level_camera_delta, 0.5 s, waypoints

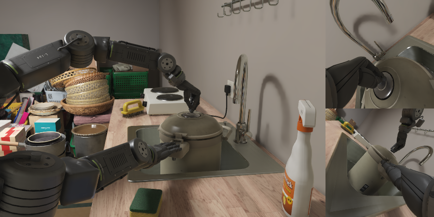R -7 393 787, 23 89 40, 44 -46 77, 25, tips 46 87 63, 23 120 82, 4 128 85, -15 122 82, -33 104 71. L 106 259 986, 0 100 0, -97 0 -23, 0, tips 12 -44 101, 20 -38 104, 3 -41 105, -10 -42 102, -23 -44 92. Camera 414, 0 25 97, 100 0 0

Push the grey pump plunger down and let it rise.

R499505498497502502486t500500500i499493507m500492508r500497502l499500500 L501533501500501500500t500507502i499498501m500499500r500500500l500499500
